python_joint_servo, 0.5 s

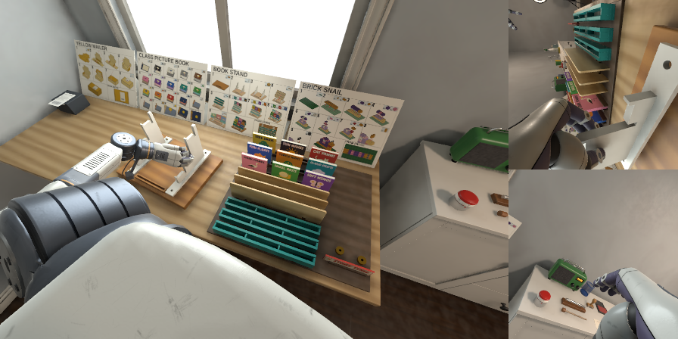R joints -28 64 31 130 37 -43 37, 501 -405 377, 53 0 -85, 85 0 53, 96, tips 15 -12 123, 21 106 124, 4 106 125, -13 107 122, -28 104 102. L joints -33 51 29 77 122 -61 -156, 384 580 129, 76 12 -64, -14 99 3, 7, tips 15 -36 124, 24 -58 125, 6 -58 125, -10 -43 56, -22 -42 51. Torso joints 805. Base. Head 37 52. Camera 110 45 749, 49 36 -79, 60 -80 0
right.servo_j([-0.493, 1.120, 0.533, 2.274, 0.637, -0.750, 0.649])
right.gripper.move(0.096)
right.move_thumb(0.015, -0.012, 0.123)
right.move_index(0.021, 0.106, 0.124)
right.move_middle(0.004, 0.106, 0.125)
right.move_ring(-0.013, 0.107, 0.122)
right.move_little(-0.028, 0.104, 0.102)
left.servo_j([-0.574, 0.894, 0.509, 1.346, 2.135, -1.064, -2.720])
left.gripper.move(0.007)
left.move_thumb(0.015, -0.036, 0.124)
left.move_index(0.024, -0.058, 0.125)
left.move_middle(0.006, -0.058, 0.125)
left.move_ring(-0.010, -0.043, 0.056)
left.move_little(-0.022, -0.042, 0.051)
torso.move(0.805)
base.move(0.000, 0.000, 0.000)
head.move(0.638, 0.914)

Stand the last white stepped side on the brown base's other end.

right.servo_j([-0.495, 1.119, 0.535, 2.274, 0.638, -0.750, 0.647])
left.servo_j([-0.555, 0.884, 0.493, 1.327, 2.130, -1.067, -2.737])
left.gripper.move(0.000)
left.move_thumb(0.015, -0.056, 0.117)
left.move_index(0.021, -0.049, 0.122)
left.move_middle(0.005, -0.047, 0.120)
left.move_ring(-0.011, -0.043, 0.056)
left.move_little(-0.021, -0.041, 0.052)
